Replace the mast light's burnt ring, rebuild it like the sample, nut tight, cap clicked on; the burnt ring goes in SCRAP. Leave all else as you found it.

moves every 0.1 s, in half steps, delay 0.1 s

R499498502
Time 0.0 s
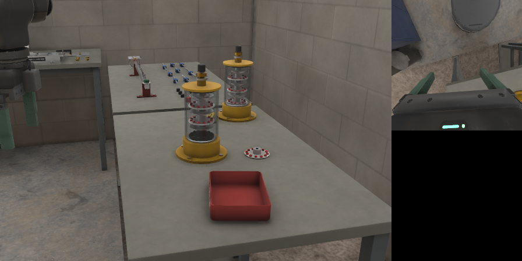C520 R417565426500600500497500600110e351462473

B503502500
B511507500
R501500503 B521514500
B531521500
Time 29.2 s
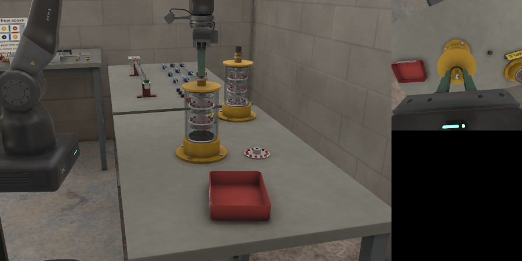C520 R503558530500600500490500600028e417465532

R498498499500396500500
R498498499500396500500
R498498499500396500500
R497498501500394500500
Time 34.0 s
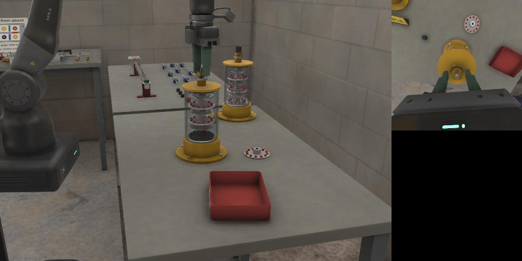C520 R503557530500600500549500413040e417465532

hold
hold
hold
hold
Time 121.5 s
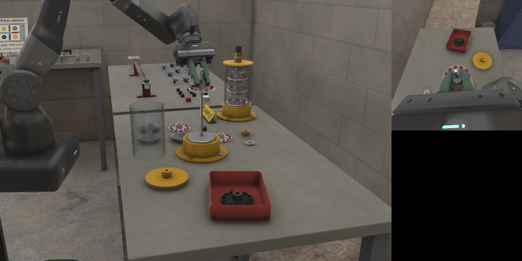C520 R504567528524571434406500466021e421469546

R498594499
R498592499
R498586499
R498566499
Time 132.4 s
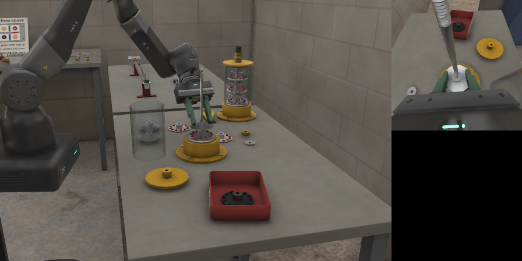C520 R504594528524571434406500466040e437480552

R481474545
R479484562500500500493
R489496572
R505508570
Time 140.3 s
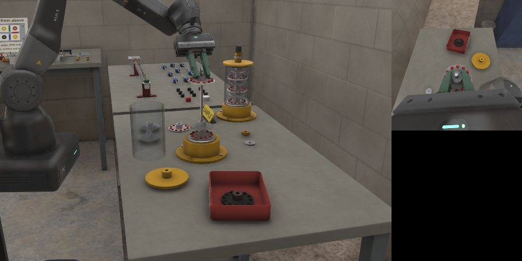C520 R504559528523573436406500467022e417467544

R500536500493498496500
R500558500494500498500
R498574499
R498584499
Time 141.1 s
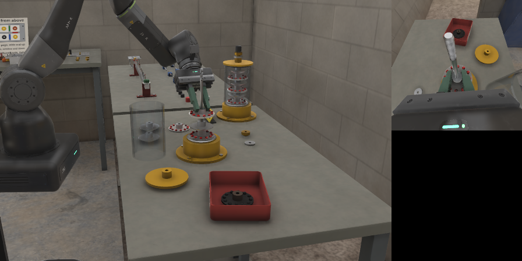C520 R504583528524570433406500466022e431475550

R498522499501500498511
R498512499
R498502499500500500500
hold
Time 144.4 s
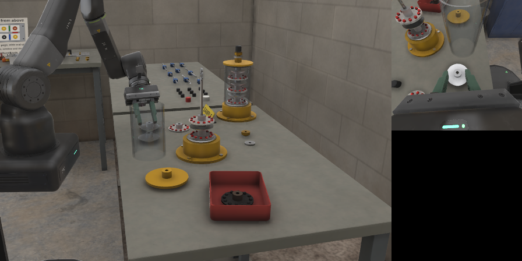C520 R459604559524571433406500466039e415479578

R508522477
R507526478
R504524483
R500524488
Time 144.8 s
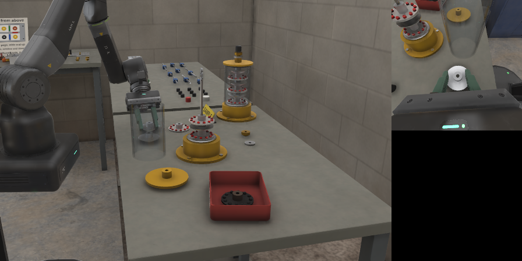C520 R461608556524570433406500466039e419482579

R500520493
R501512496
hold
hold
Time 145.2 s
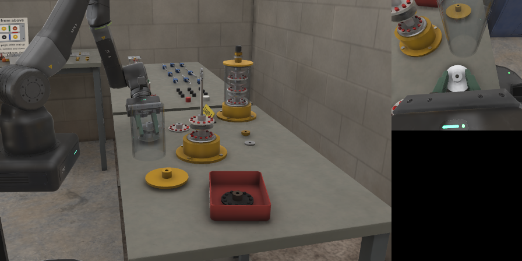C520 R461612555524570433406500466039e422485581

R498498499500500500472
hold
hold
hold
hold
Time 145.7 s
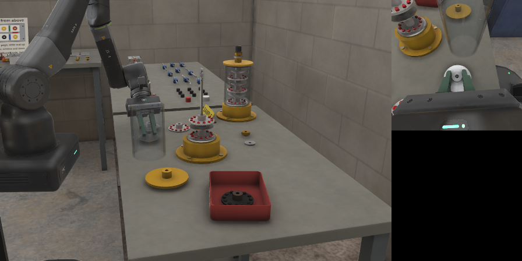C520 R461612555524570433406500466024e422485581

hold
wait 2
R499474497
R499448497
R497432498
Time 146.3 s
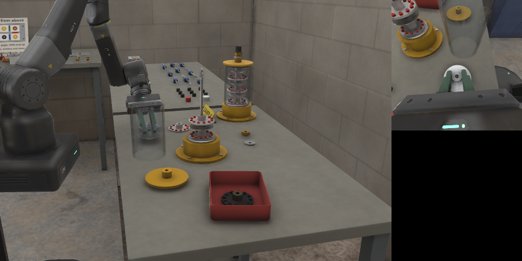C520 R461610555524570433406500466022e421483579

R498422499
R498410499
R499402497
R499396497
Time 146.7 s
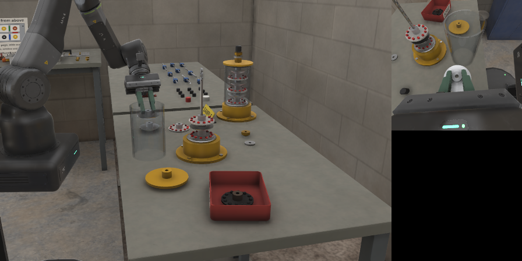C520 R461591555524571433406500466022e411472568

R499392497
R506392494
R514394490
R526398481
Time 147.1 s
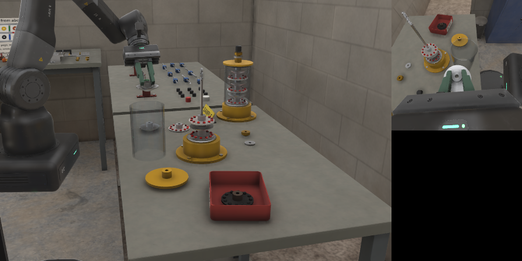C520 R462567554524571434406500466022e399463553

R540404471
R557418463
R570434455
R580452447
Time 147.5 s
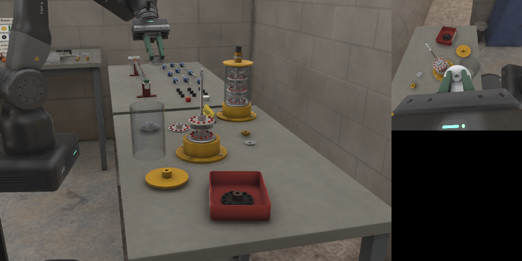C520 R470549549524571434406500466022e394460542

R586466444
R591482445
R591494445
R578504450
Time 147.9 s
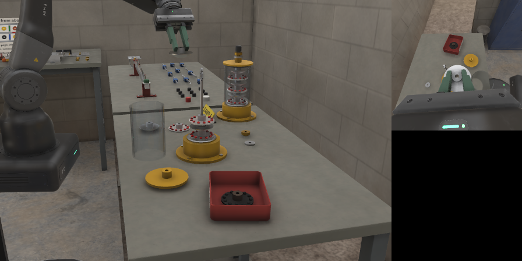C520 R489541537523571433406500467022e401461541

R562514459
R540524476
R520528487
R506518494
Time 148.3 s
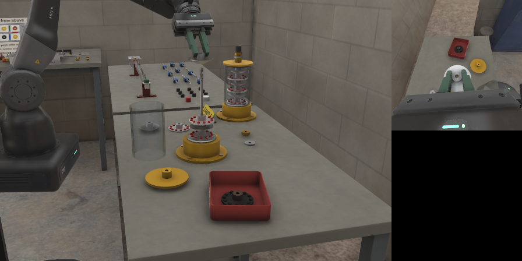C520 R503545528524571433406500466022e411464542

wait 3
R498500499
hold
R497500501
R497500501
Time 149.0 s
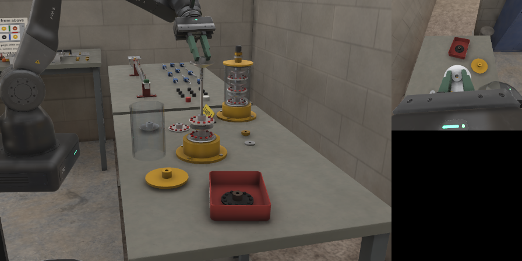C520 R504546528524570433406500466022e412465542

R497504501
R497508501
R498510499
R499510497503500499500
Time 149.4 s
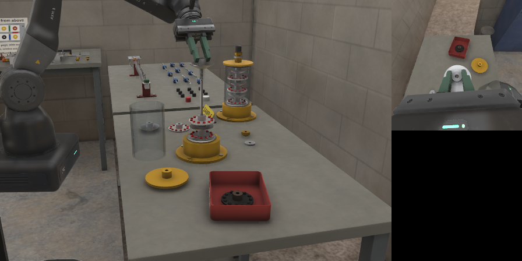C520 R504547528524570433406500466022e413465542

R498510496
R498510496502500501500
R499510497502500501500
R499510497503500499500
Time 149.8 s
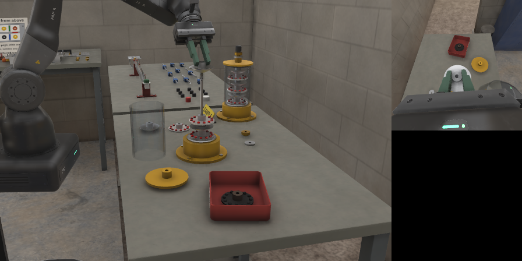C520 R504550528524571434406500466022e413465542

R499510497
R499512497
R499510497500500500500
R499510497
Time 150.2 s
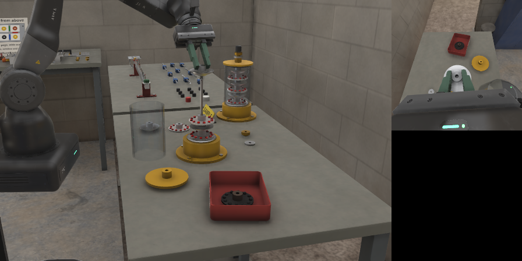C520 R504553528524572435406500466022e414465543

R499510497
R499512497
R499512497
R499510497
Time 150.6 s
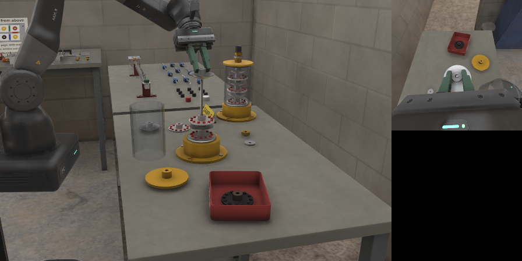C520 R504555528523572435406500466022e415466543

R499508497
hold
hold
hold
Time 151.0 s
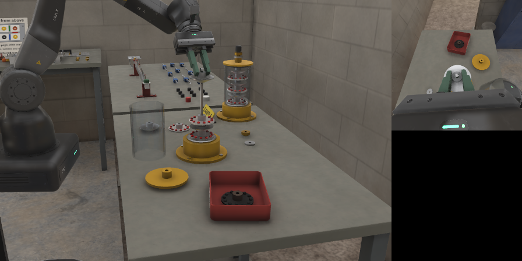C520 R504557528523572435406500466022e416466543

R498520499498500499500
R497544501496500499500
R499570502496500499500
R499584502
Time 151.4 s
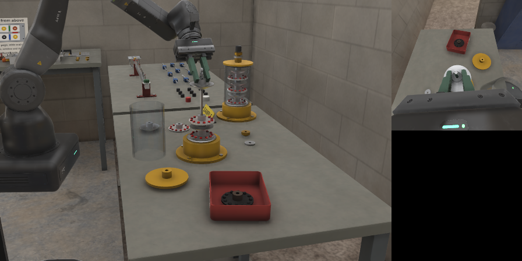C520 R504564528523571433406500466022e419468545

R498576499
R498556499
R498538499
R498528499501500498518
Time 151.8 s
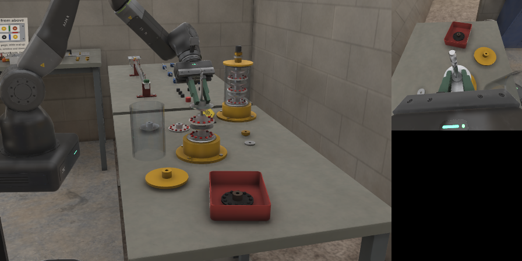C520 R504579528524570433406500467022e428473549

R498514499
hold
hold
hold
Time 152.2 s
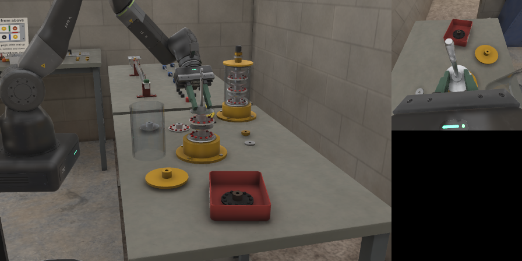C520 R504582528524571433406500467040e430474550

hold
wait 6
R493486510
R489474521
R481474540
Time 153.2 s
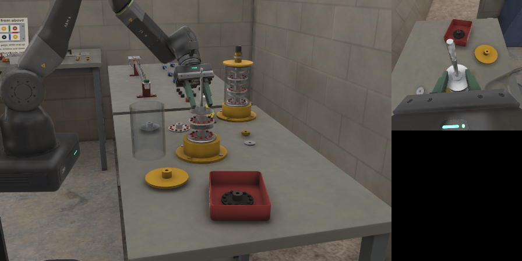C520 R503580530524571433406501466040e429474550

R475484560500500500493
R472496577
R468508586
R466528590
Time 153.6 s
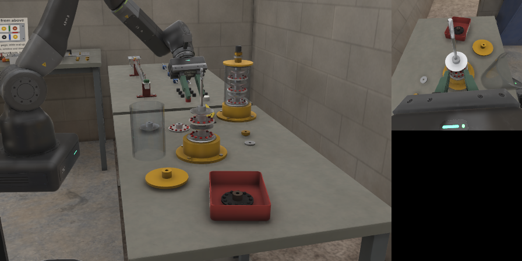C520 R498578544524570433406501466033e424473555

R467542588
R469550585
R470554583502500501500
R470554583
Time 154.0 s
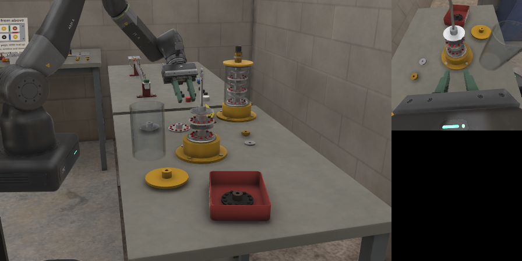C520 R492586561524570433406500466033e424478568

R469554580
R472556577
R473554571
R481546552
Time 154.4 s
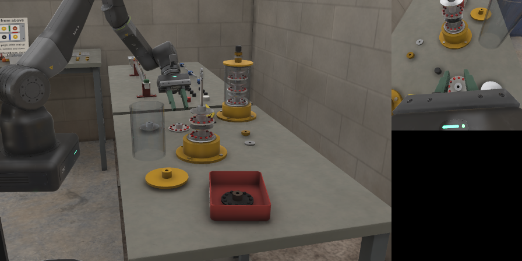C520 R485600582524570433406500466033e425488583

R488534530
R495518511
R497504501
hold
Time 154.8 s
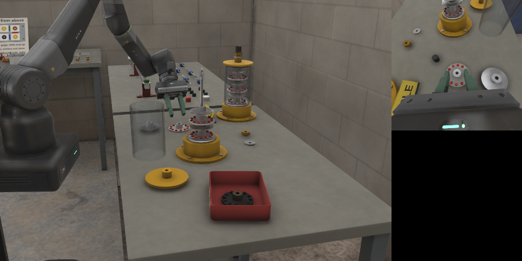C520 R483606588524571433406500466033e425494590

hold
R503510488
R507522478
R507526478
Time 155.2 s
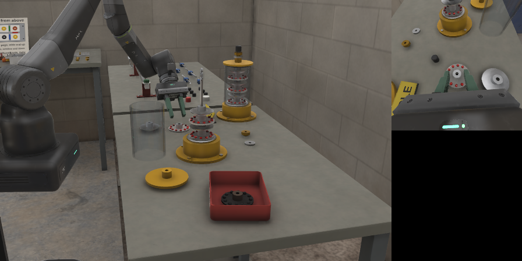C520 R483608586524571434406500466033e425494590

R504522486
R501522491
R500520493
R499512494
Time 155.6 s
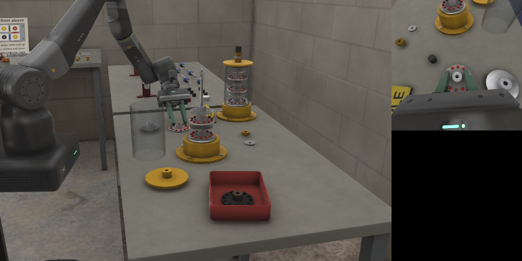C520 R484614584524571433406500466033e428497590

hold
R498498499
R498498499500500500479
hold
hold
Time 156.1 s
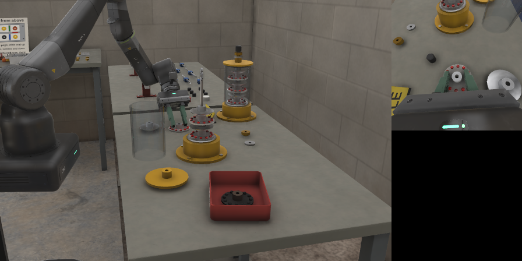C520 R484615584524571433406500466033e429498591

hold
hold
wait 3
R498474499
R499448497
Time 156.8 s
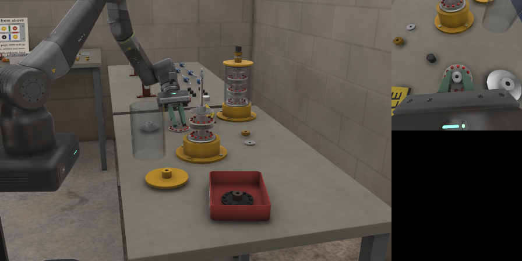C520 R484615584524571433406500466022e429498591

R500432493
R502424487
R505414482
R506404476
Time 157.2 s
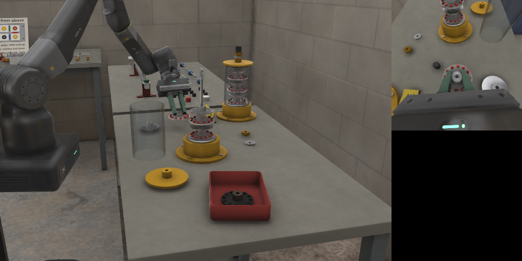C520 R485603583524571434406500466022e425489585

R507398471
R508396469
R509398468
R511400462
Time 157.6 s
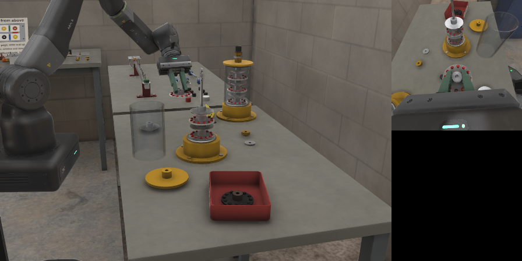C520 R487579577524571434406500466022e418478573

R513402454
R518408447
R521416438
R524426427
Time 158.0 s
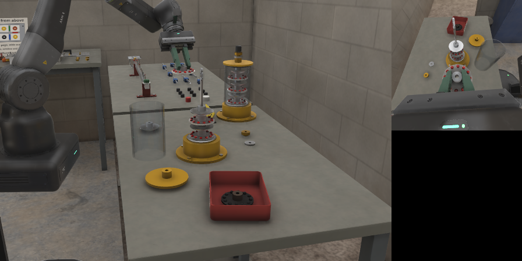C520 R489560569524571434406500466022e412470561

R527440415
R529454407
R533472402
R533488402
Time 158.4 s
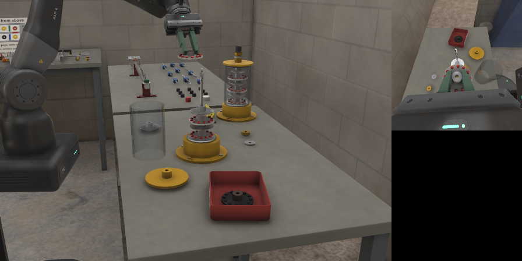C520 R496545549524571434406500466022e409465549

R528502413
R520512432
R513522458
R505526477
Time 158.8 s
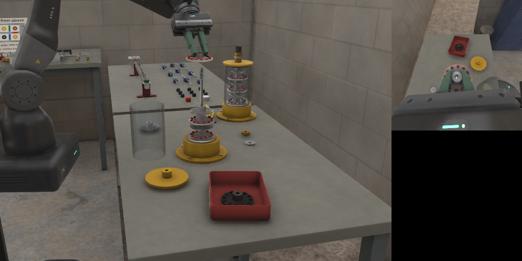C520 R503545531524571434406500466022e411464543

R501516491
R499504497
hold
hold
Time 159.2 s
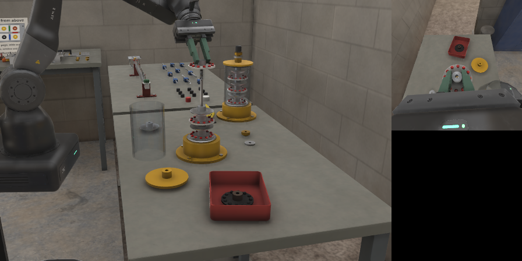C520 R504548528524571433406500466022e413465542

hold
R497500498
R496502499
R497504501
R498508499
R498510499
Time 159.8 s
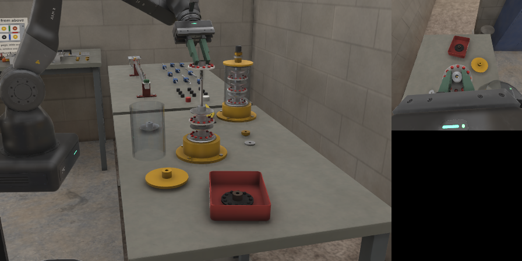C520 R504549528524571434406500466022e413465542

R498510499
R499510497502500501500
R499510497504500501500
R498510496504500501500
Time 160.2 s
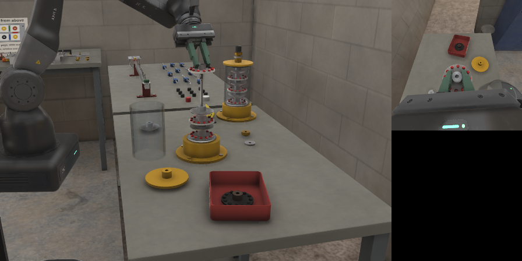C520 R504552528524571434406500466022e414465543

R498510496504500501500
R499510497
R499510497
R499510497
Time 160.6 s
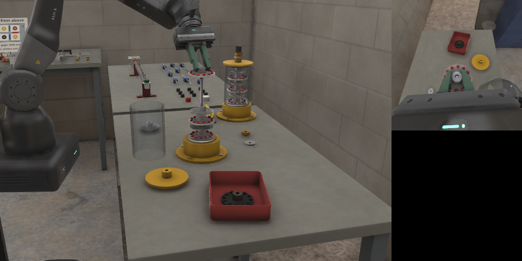C520 R504554528523573436406501466022e415465543

R498510496
R498512496
R499510497
R499510497
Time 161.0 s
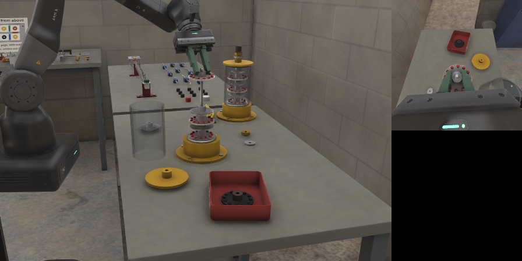C520 R504557528523573436406501466022e416466543

R499510497
R499508497
hold
hold
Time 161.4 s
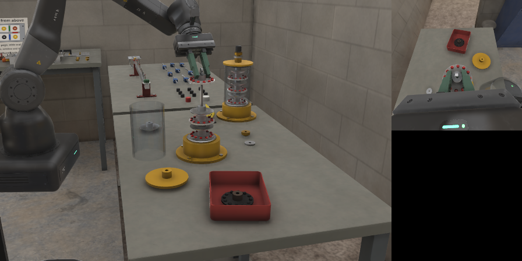C520 R504559528523573436406501466022e417467544

R498502496
R498514499496500499500
R497530501492500497500
R497550501
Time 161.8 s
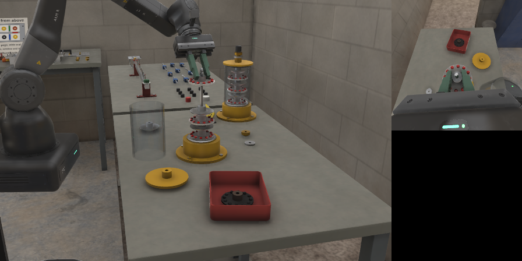C520 R504560528523572435406500466022e418467544

R497560501
R498552499
R498536499
R498526499
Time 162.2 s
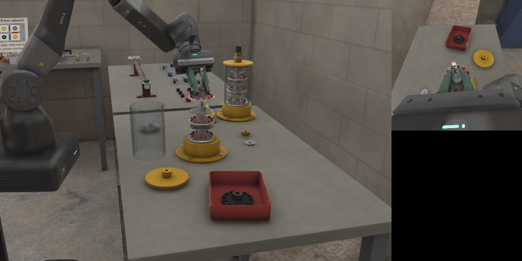C520 R504572528524571433406500466022e424471547

R498522499500500500511
R498512499
hold
hold
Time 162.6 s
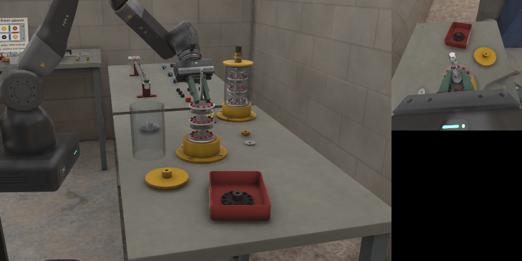C520 R504577528524571433406500467022e427473549

hold
hold
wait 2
R495486508
R489474521
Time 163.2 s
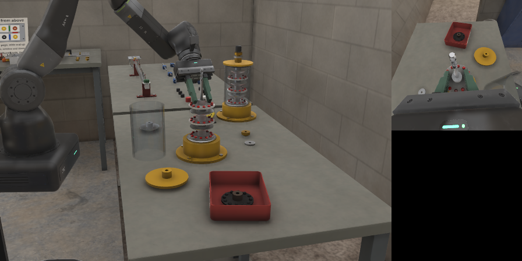C520 R504577528524571433406500466033e427472548

R482474543
R475484560500500500507
R465496573
R454506578
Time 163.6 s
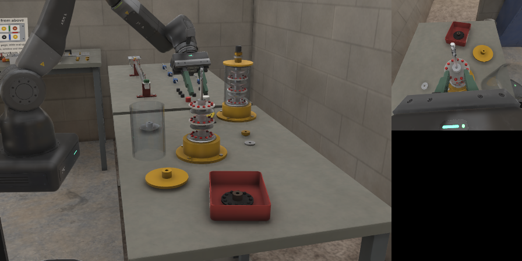C520 R500573537524571434406500466033e422471551

R443522577
R435538570
R433546566
R433548563
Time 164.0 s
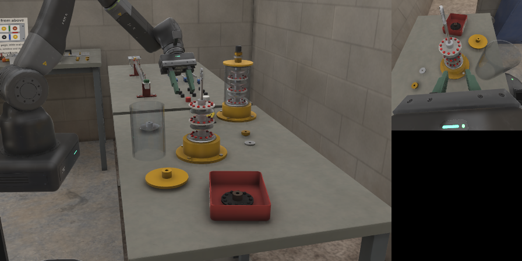C520 R489577554524570433406501466040e418472561

R431548562
R431548562
R431550562
R434550562
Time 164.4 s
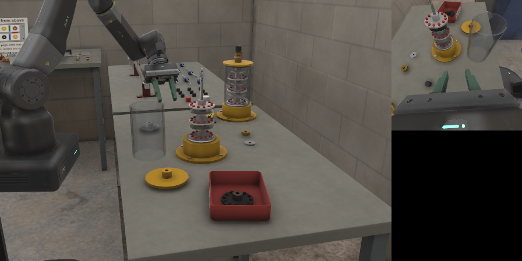C520 R476587567524570433406501466040e415476572

R437550560
R441548555
R456542538
R474532521
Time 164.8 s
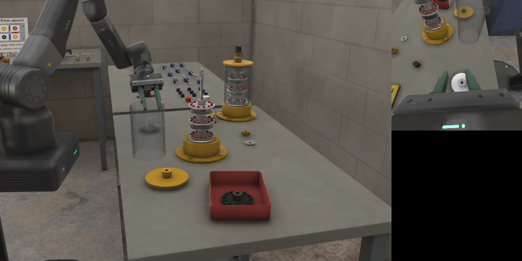C520 R460599582524570433406501466040e410482585

R490518508
hold
hold
hold
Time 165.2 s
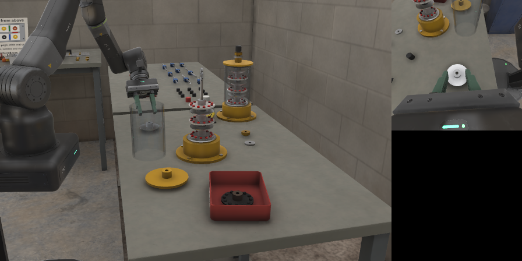C520 R457604585524571433406500467040e409485589

R498500499
hold
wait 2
R505512489
R509524479
